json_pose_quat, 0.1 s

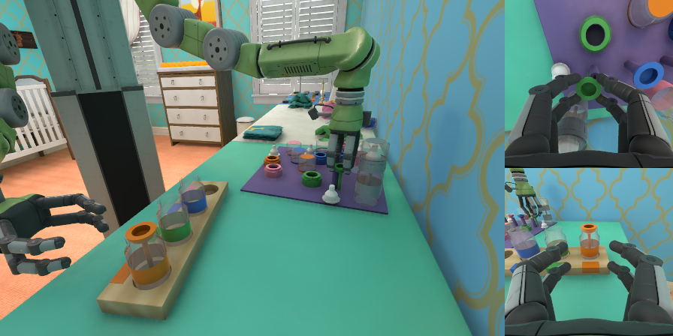R 551 20 96, 51 85 -14, 86 -52 0, 61, tips 18 -38 147, 18 38 147, -18 38 147, -18 -38 147. L 500 566 79, 0 0 -100, -60 80 0, 21, tips 19 18 147, 18 -20 147, -18 -20 147, -18 19 146. Base. Camera 925 160 322, -85 33 -40, 38 92 -5
{"right": {"position": [0.551, 0.020, 0.096], "rotation": [0.323, -0.659, -0.371, -0.569], "gripper": 0.061, "thumb": [0.018, -0.038, 0.147], "index": [0.018, 0.038, 0.147], "middle": [-0.018, 0.038, 0.147], "ring": [-0.018, -0.038, 0.147]}, "left": {"position": [0.500, 0.566, 0.079], "rotation": [0.000, 0.314, -0.949, 0.001], "gripper": 0.021, "thumb": [0.019, 0.018, 0.147], "index": [0.018, -0.020, 0.147], "middle": [-0.018, -0.020, 0.147], "ring": [-0.018, 0.019, 0.146]}, "base": [0.000, 0.000, 0.000]}

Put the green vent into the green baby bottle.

{"right": {"rotation": [0.323, -0.658, -0.371, -0.570], "index": [0.018, 0.039, 0.147], "middle": [-0.018, 0.039, 0.147], "ring": [-0.018, -0.039, 0.147]}, "left": {"position": [0.500, 0.567, 0.103], "gripper": 0.018, "thumb": [0.018, 0.015, 0.147], "index": [0.018, -0.017, 0.147], "middle": [-0.018, -0.018, 0.146], "ring": [-0.018, 0.017, 0.147]}}
